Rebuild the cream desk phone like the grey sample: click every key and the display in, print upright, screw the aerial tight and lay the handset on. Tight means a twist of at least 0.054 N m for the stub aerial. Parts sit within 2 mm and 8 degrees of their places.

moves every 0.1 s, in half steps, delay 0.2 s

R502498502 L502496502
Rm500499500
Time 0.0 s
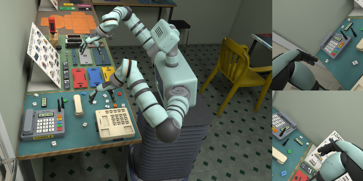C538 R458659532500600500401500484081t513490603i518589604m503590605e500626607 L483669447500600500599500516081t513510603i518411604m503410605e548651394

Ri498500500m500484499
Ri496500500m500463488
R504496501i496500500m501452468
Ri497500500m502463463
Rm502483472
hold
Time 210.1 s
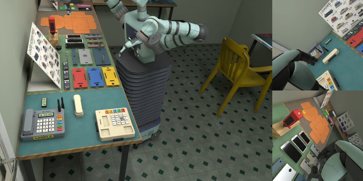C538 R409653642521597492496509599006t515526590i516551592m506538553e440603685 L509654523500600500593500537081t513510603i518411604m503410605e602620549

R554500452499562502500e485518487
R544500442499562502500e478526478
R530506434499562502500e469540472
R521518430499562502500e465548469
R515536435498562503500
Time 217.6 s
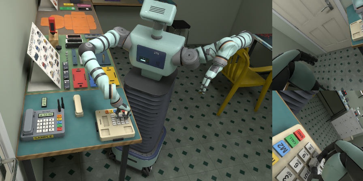C538 R508723474493598481596511524007t515525591i515551592m506538553e451656533 L601654471500600500556500583081t513510603i518411604m503410605e664620544

hold
hold
Rt500507497i501492496
Rt500502499i500497499
Rt500499500i500501500
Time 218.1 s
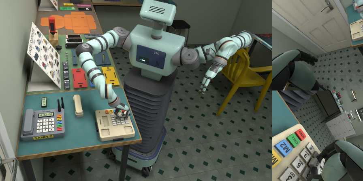C538 R508723474500598479597505523007t515525591i515551592m506538553e448659535 L601654471500600500556500583081t513510603i518411604m503410605e664620544

hold
Rt500498500i500502500
Rt500497500i500503500
Rt500497500
Ri500503500
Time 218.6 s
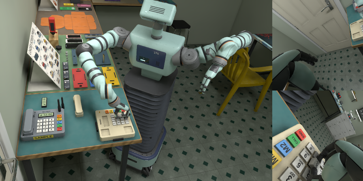C538 R508723474500598479597505523009t514523591i515552592m506538553e448659535 L601654471500600500556500583081t513510603i518411604m503410605e664620544

R499496503497500499500t500501500
R499492503491498495500t500501500i499502500
R498488505487496490500t500503500i500497500m500499509
R498490507487496490500t500506500i500495500
R496492506488496492500
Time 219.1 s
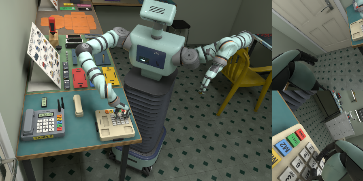C538 R508722474502597476597504524013t514522591i515556592m506538553e447659536 L601654471500600500556500583081t513510603i518411604m503410605e664620544

R498494505i500495500
Ri500496500
R501498502
R499502503t500502500
R499508503t500503500
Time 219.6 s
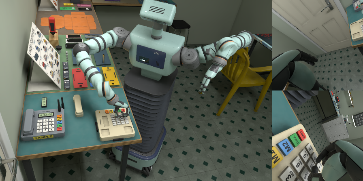C538 R508721475508595469597500526003t514528591i515549592m506537562e444661538 L601654471500600500556500583081t513510603i518411604m503410605e664620544

R499514503t500501499i500497499
R499514503t500501500i500499500
R499516503t500501499i500498499
R499514503t501505498i501496498m500500498
Rt501508497i501494497m500500497
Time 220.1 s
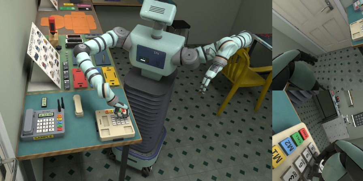C538 R508723475508595468597500526000t514530590i516547591m506537562e444662538 L601654471500600500556500583081t513510603i518411604m503410605e664620544

Rt502508497i501493498
R494510502m500500497
R494506502i500496500
R494490502t501498501i500502501m500500499
R491466504500496500500t499487503i498513503m499500502
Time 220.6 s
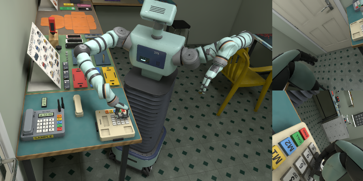C538 R508724475508595469597500526000t515535588i516544588m506537559e444663538 L602654471500600500556500583081t513510603i518411604m503410605e664620544

R477438507503480501500t499481502i497520502
R459424512505460502500t498483503i497518502
R442436516506450504500t499488502m500500503
R428456520509446505500t499495500
R422470520509444505500
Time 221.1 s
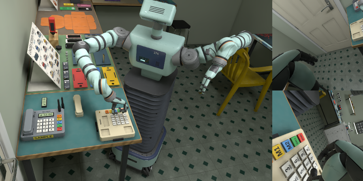C538 R503713476512595472591500541017t514519591i514561591m505537560e444657539 L601654471500600500556500583081t513510603i518411604m503410605e664620544

R422480520509444505500t500499499
R426486520507446508500
R430490519506446509500
R433494520504444511500
R435494519504444511500
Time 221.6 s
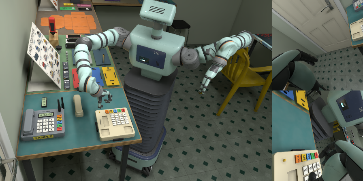C538 R481706481519597488555500584024t513514591i513565592m505537562e450648535 L601654471500600500556500583081t513510603i518411604m503410605e664620544

R435496519504446511500
R435498519503446512500
R436498519500444511500
R436498519500444511500
R437496521500444511500
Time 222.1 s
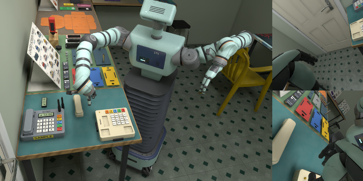C538 R464705486514599498511500599024t513514591i513565592m505537562e455643533 L601654471500600500556500583081t513510603i518411604m503410605e664620544

R437496521498444512500
R437498521497444510500
R437498521497446510500
R436496519495446510500
R436498519495446509500
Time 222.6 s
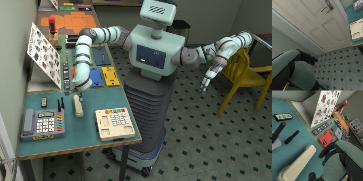C538 R447705490506600502459501591024t513514591i513565592m505537562e452636537 L601654471500600500556500583081t513510603i518411604m503410605e664620544

R437498521494446507500
R435498521491446506500
R433496522491446506500
R432496523493446505500
R427498522493446503500
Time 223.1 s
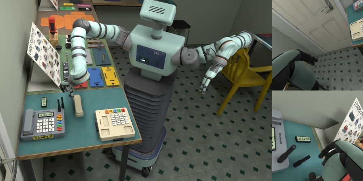C538 R429705495499600497419501558024t513514591i513565592m505537562e442629549 L601654471500600500556500583081t513510603i518411604m503410605e664620544

R425498523491446504500
R422502525490448502500
R420508525489448500500
R425518523492452501500e459540581
R437528521492460501500e470540559
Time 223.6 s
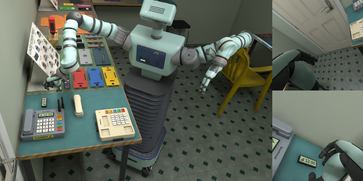C538 R406706501500599488400501504024t513514591i513565592m505537562e426630575 L601654471500600500556500583081t513510603i518411604m503410605e664620544

R460534514494472500500
R485532506496482500500
R496518501497490499500
hold
hold
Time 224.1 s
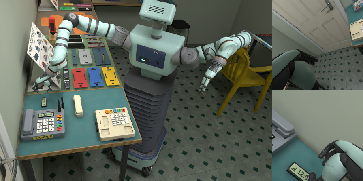C538 R395714504504599484403500475024t513514591i513565592m505537562e422637584 L601654471500600500556500583081t513510603i518411604m503410605e664620544

hold
hold
hold
R502496499
hold
hold
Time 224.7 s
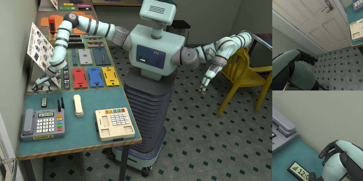C538 R395714504505599484404500474024t513514591i513565592m505537562e422637584 L601654471500600500556500583081t513510603i518411604m503410605e664620544

hold
R501516502
R502538499
R502556499498502501500
R501566502
R501554502
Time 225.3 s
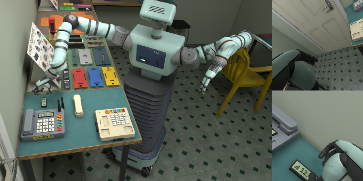C538 R395719503505599484404500474024t513514591i513565592m505537562e422639582 L601654471500600500556500583081t513510603i518411604m503410605e664620544

R501536502
R501516504
hold
hold
Rt500503500i500497500
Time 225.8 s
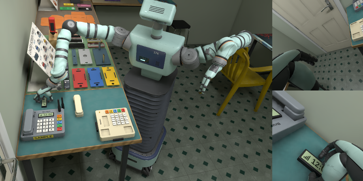C538 R395732503504598483403500475024t513514591i513565592m505537562e421645578 L601654471500600500556500583081t513510603i518411604m503410605e664620544

R500498500t501505500i501495500
hold
Ri501495500
Ri500495500
Rt500501500i500495500
